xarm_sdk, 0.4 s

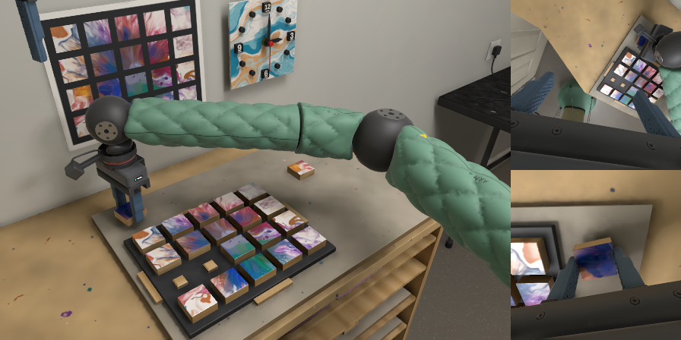R 937 -257 49, 0 0 -100, 100 -9 0, 47. L 873 -68 430, 0 0 -100, 0 -100 0, 110. Camera 334 146 611, 48 -68 -56, -81 -58 1
right.set_servo_cartesian([936.6, -256.8, 48.7, -179.9, -0.1, 84.6])
right.set_gripper_position(364)
left.set_servo_cartesian([872.6, -67.7, 430.1, -179.9, 0.1, 0.0])
left.set_gripper_position(850)

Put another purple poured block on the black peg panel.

right.set_servo_cartesian([881.7, -254.9, 80.2, -180.0, -0.1, 59.8])
right.set_gripper_position(318)
left.set_servo_cartesian([871.9, -67.5, 430.6, -179.9, 0.2, 0.0])
